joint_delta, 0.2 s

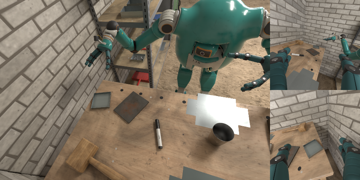R joints 10 46 65 129 -116 82 -79, 412 -552 168, 91 -10 -40, -17 -98 -14, 126, tips 0 -75 146, 12 74 147, -12 74 147. L joints 43 39 13 139 -87 64 -93, 399 80 230, 30 -95 -7, -94 -30 13, 126, tips 0 75 145, 12 -74 147, -12 -74 147. Torso joints 414. Camera 852 -118 640, -54 -30 -79, -31 94 -14

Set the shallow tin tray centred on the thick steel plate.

R547553388499367534638500t500500500i500500500m500500500 L499499500500501500498500
